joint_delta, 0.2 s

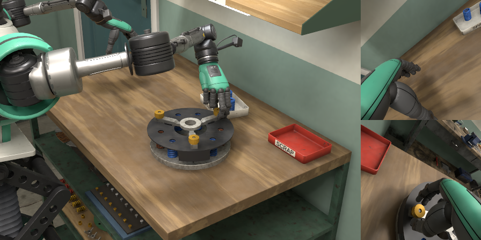R joints 109 27 -112 69 83 -109 142, 574 -260 92, -1 -1 -100, -27 -96 2, 35, tips 15 22 124, 23 72 125, 6 72 125, -10 41 66, -21 40 59. L joints 76 55 -60 126 53 -90 62, 485 154 149, 0 0 -100, -100 0 0, 96, tips 15 12 123, 21 -106 124, 4 -106 125, -13 -107 122, -28 -104 102. Torso joints 237. Base. Camera -244 -1310 796, 48 73 -48, 84 -55 0

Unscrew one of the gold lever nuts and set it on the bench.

R494487503470521485530499t500499500m500500500r500500499l500500500 L500499500501500499501500 B500500500
